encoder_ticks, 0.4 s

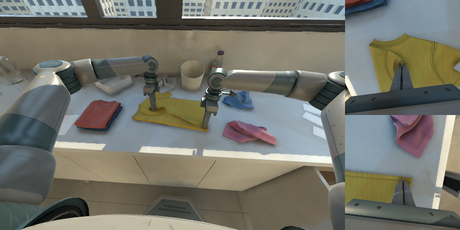R joints 92 33 -98 108 97 -84 -11, 535 -127 17, -14 1 -99, -99 8 14, 4. L joints 91 31 -96 87 97 -89 -39, 637 178 17, -14 1 -99, 99 -8 -14, 3. Torso joints 664. Base. Head 6 47. Camera 135 8 518, 67 7 -74, 10 -99 0
3095,2421,932,3275,3152,1089,1917,4,3078,2404,955,3040,3150,1036,1605,3,664,0,0,2048,2114,2588

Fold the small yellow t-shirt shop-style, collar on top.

3092,2428,931,3310,3147,1093,1945,1,3076,2420,954,3081,3148,1036,1631,1,664,0,0,2048,2114,2588
